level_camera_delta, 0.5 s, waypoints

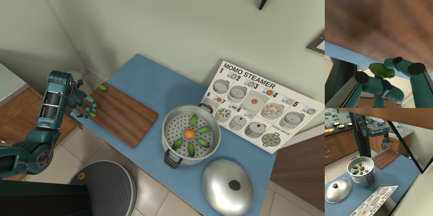R -361 663 348, 25 96 -15, 82 -29 -50, 31, tips 0 30 107, 17 10 152, -18 11 152. Base. Camera 739, 1 87 49, 100 -1 0

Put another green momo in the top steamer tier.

R567456484529454482485t500500499i493496497m507496497 B500500500
